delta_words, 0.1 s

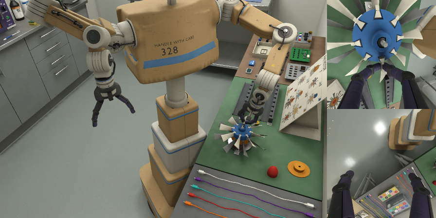R -233 642 756, 0 100 0, 90 0 43, 126, tips 0 -74 146, 0 74 147. L 336 929 999, -15 95 27, -87 -26 43, 0, tips 0 8 145, 0 -7 146. Base. Camera 1809, -5 63 77, 100 8 0

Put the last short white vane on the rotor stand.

R tipaway 0 L left 1 down 5 tipaway 0t500478487i500533478 B500500500
